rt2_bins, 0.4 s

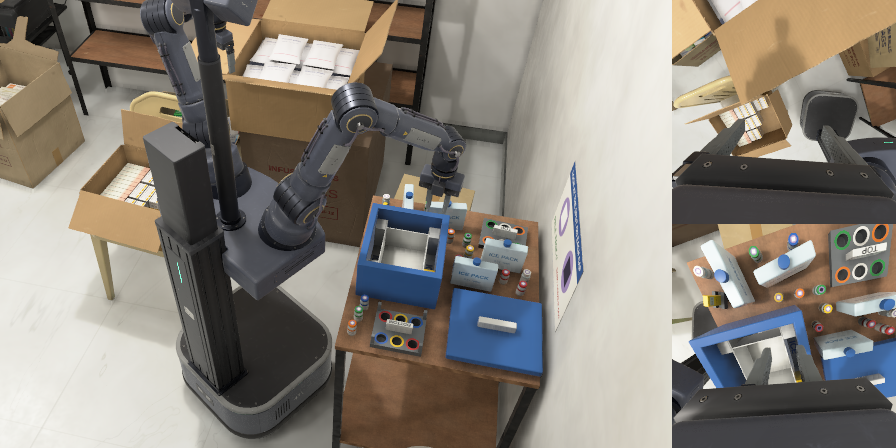R 369 -427 204, 0 1 -100, 38 -92 -1, 35. L 311 455 292, 0 0 -100, 0 -100 0, 110. Base. Camera -754 -1111 1436, 51 48 -72, 71 -71 2

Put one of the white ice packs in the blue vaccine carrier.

0 128 51 114 128 127 144 174 128 128 128 128 128 128 0 128 128 128
